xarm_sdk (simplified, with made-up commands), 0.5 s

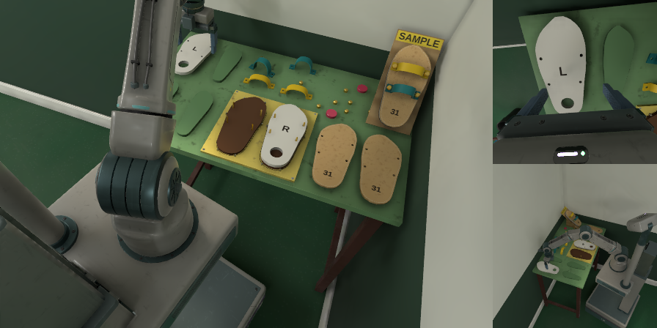R 595 322 63, -1 0 -100, 22 -97 0, 108. Base. Camera -94 -294 700, 50 29 -82, 55 -84 3
arm.set_servo_cartesian([594.9, 321.8, 62.8, -179.7, 0.6, 12.9])
arm.set_gripper_position(837)
base.move(0.0, 0.0, 0.0)

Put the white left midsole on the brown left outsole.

arm.set_servo_cartesian([603.3, 347.8, 46.6, -180.0, -0.1, 12.8])
